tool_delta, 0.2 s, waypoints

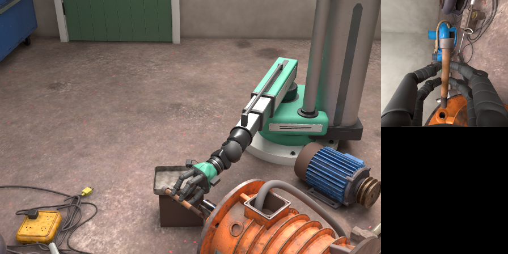R -44 902 1088, -70 24 -67, 13 97 21, 9, tips 18 -10 146, 18 15 146, -18 13 145, -18 -12 145. Camera 1184, 0 51 86, 100 1 0

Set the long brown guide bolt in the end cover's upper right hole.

R500499500500500500491t500522488i500467482m500468482r500531482
